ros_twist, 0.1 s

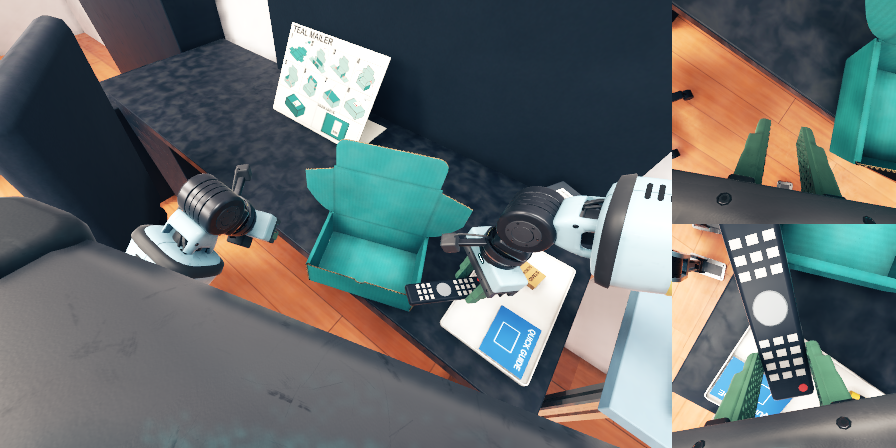R 455 -126 866, -3 5 -100, 88 47 -1, 41. L 422 300 873, 43 0 -91, 3 -100 1, 26. Base. Head 21 53. Camera 138 27 1384, 56 22 -80, 36 -93 0

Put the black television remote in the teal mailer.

right_twist: {linear: {x: -0.016, y: 0.249, z: -0.011}, angular: {x: 0.04, y: -0.03, z: -1.02}}
right_gripper: {position: 0.035}
left_twist: {linear: {x: 0.000, y: 0.000, z: 0.000}, angular: {x: 0.00, y: 0.00, z: 0.00}}
left_gripper: {position: 0.026}
cmd_vel: {linear: {x: 0.000, y: 0.000}, angular: {z: 0.00}}
head: {pan: 0.00, tilt: 0.00}
